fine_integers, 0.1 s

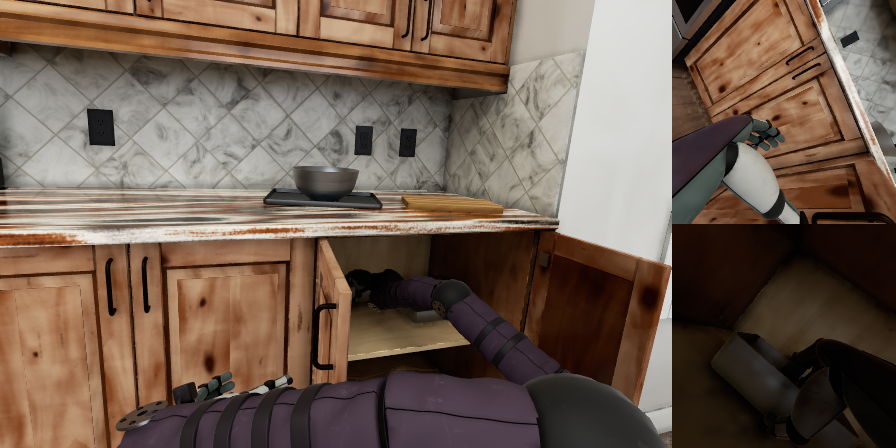R 788 -687 35, 48 -32 -82, 70 -42 57, 33, tips 15 15 139, 21 64 140, 4 62 141, -13 63 136, -28 67 121. L 572 158 232, -9 -100 1, -93 8 37, 114, tips 15 24 137, 21 -109 141, 4 -109 141, -13 -110 136, -28 -111 118. Camera 227 598 610, 43 -88 -21, -89 -45 5
78807,-68693,3470,22415,12603,3710,3299,1475,1515,13947,2086,6395,14035,420,6232,14052,-1269,6307,13576,-2769,6718,12096,57217,15762,23190,13041,-9699,8654,11420,1504,2438,13741,2105,-10926,14062,398,-10931,14050,-1255,-10999,13594,-2805,-11108,11814

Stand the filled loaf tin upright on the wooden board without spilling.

78809,-68677,3473,22416,12605,3701,2430,1483,2023,13947,2086,5994,14036,420,5732,14052,-1269,5806,13575,-2769,6116,12096,57230,15777,23177,13034,-9703,8663,11420,1503,2438,13741,2106,-10926,14062,398,-10931,14050,-1255,-10998,13595,-2805,-11108,11814
